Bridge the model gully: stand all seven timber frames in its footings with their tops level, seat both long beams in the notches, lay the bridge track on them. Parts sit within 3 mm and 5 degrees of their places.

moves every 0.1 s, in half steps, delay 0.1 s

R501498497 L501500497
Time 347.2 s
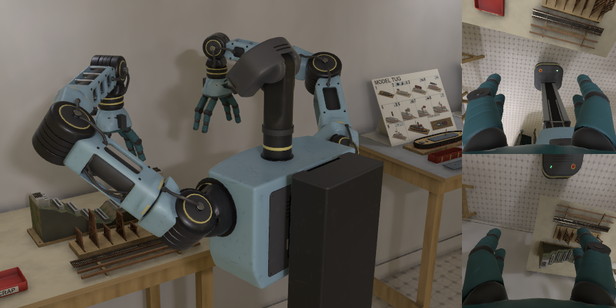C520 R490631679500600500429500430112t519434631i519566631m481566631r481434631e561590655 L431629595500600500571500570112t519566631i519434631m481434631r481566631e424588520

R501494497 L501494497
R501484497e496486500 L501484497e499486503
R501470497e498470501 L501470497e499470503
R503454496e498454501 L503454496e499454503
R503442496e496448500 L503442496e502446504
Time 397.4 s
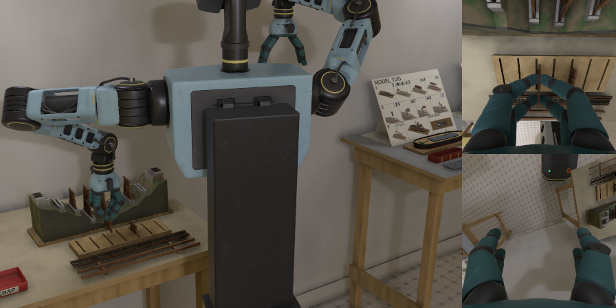C520 R539596728500600500403500477112t519434631i519566631m481566631r481434631e587556670 L410690667500600500584500554000t519508630i519493631m481492631r481507631e377599607

L534420599e520474581
L535426607e529478590
L537432611e535476594
L538438613
L540446616
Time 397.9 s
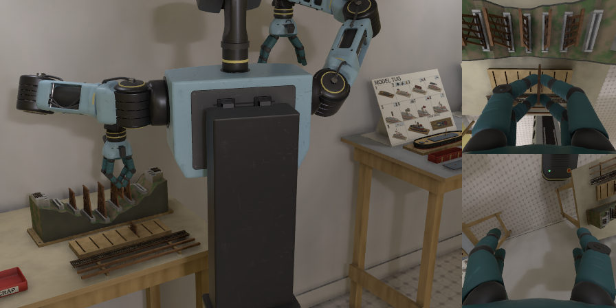C520 R539596728500600500403500477112t519434631i519566631m481566631r481434631e587556670 L417676688500600499584500554000t519508630i519493631m481492631r481507631e383595625

L539456619
L539480619
L535506612
L526534581
L517550547
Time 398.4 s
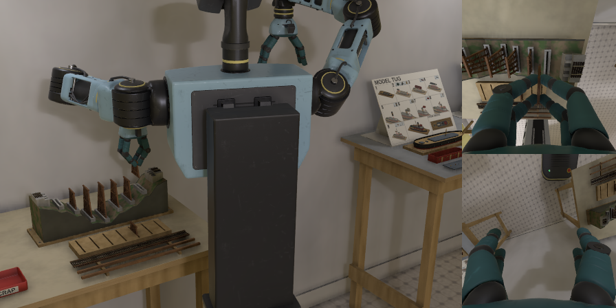C520 R540596729500600500403500477112t519434631i519566631m481566631r481434631e588556670 L425674714501600499584500554000t519508630i519493631m481492631r481507631e398596645

L506552517
L499544503
L496530497
L498518496
L499508498
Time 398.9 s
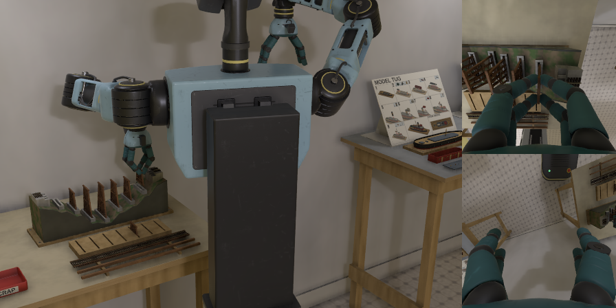C520 R539596728500600500403500477112t519434631i519566631m481566631r481434631e588556670 L426682716500600500584500554000t519508630i519493631m481492631r481507631e401601647

hold
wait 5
L498498496
hold
hold
hold
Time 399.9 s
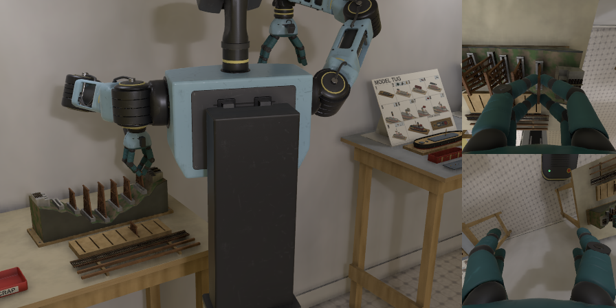C520 R539596728500600500403500477112t519434631i519566631m481566631r481434631e588556670 L425682716500600500584500554000t519508630i519493631m481492631r481507631e401601647

L500506496497498504500
L503514496496498504500
L503518496496498504500
L503520496
L501518497
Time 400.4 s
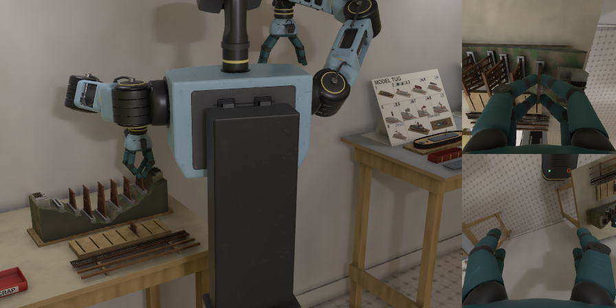C520 R540596728500600500403500477112t519434631i519566631m481566631r481434631e588556670 L426685716498600497584503555000t519508630i519493631m481492631r481507631e403603649

L501518497
hold
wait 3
Lt500496498i500509496m500508496r500492496
Lt499500500i500499500m500501500r500500499
Lt500502500i500498500m500498500r500502500
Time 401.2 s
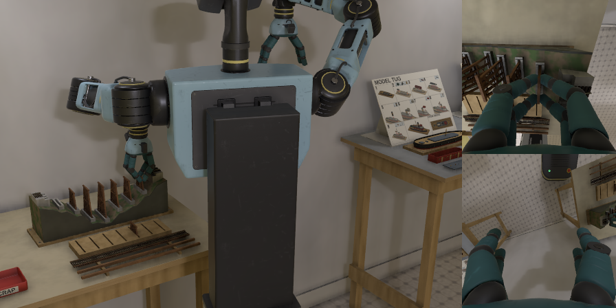C520 R540596728500600500403500477112t519434631i519566631m481566631r481434631e588556670 L426687716498600498584503555000t519508630i519492631m481492631r481508631e404604649

Lt500504500i500496500m500496500r500504500
Lt500507500i500492500m500493500r500508500
Lt500506500
Li500496500r500504500
hold
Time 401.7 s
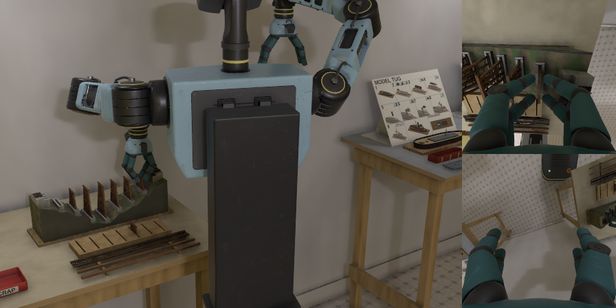C520 R539596728500600500403500477112t519434631i519566631m481566631r481434631e588556670 L426687716498600498584503555015t518515630i519484632m481484631r481515631e404604649

L500488496502500499500t500501501
L500466491504500496500r500501500
L500450469
L500444437
L500464404
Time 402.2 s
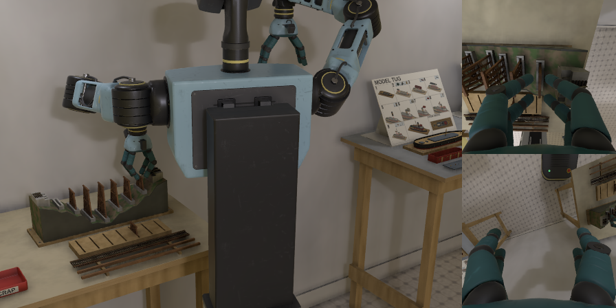C520 R540596729500600500403500477112t519434631i519566631m481566631r481434631e588556670 L426681712499600500584500555016t518517631i519484631m481484631r481516631e398600644

L501496384e435478432
Re496500504 L501530375499502498500e445494434
L501552375
L501564381
L502572387
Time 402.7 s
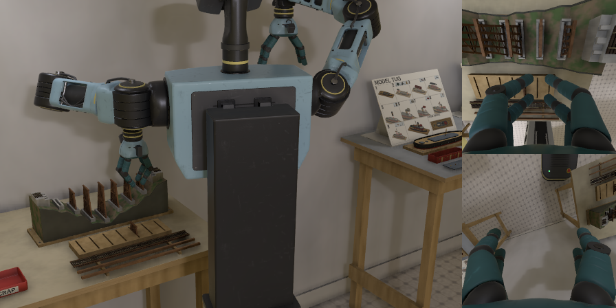C520 R539596728500600500403500477112t519434631i519566631m481566631r481434631e588556670 L426686687500600501584500554016t518516631i519484631m481484631r481516631e385598629

L503572403
L502564423
L502552450
L501544475
L502532490
